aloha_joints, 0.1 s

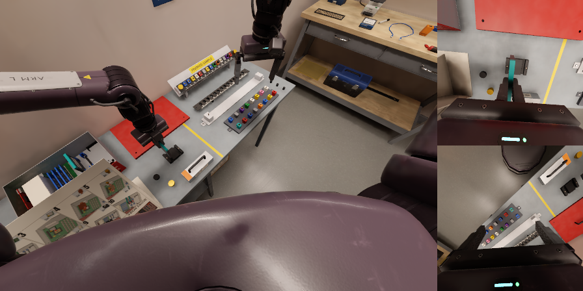R joints 135 27 -132 89 -74 39 142, 535 -202 340, 0 0 -100, 0 100 0, 110. L joints 109 37 -124 107 -65 8 16, 458 172 141, 0 0 -100, 61 -79 0, 8. Torso joints 813. Base. Camera 122 -11 666, 48 -8 -87, -17 -99 0
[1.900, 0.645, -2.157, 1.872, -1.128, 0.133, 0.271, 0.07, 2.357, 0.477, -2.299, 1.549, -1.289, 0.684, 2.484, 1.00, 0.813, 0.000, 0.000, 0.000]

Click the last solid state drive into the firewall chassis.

[1.958, 0.695, -2.123, 1.898, -1.196, 0.181, 0.335, 0.00, 2.356, 0.476, -2.299, 1.548, -1.289, 0.684, 2.484, 1.00, 0.813, 0.000, 0.000, 0.000]
